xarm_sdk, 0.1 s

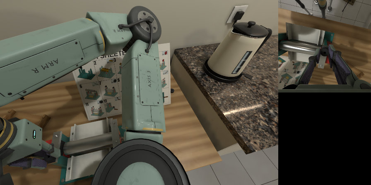R 288 249 982, 1 0 -100, -44 90 -1, 23. Base. Head 2 52. Camera 231 2 1340, 62 2 -79, 3 -100 0
arm.set_servo_cartesian([288.1, 248.8, 982.2, -179.7, 0.4, -153.6])
arm.set_gripper_position(166)
base.move(0.0, 0.0, 0.0)
head.move(1.6, 52.0)

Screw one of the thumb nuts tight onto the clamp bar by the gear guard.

arm.set_servo_cartesian([288.2, 249.0, 982.3, -180.2, 0.5, -180.6])
arm.set_gripper_position(132)
base.move(0.0, 0.1, 0.0)
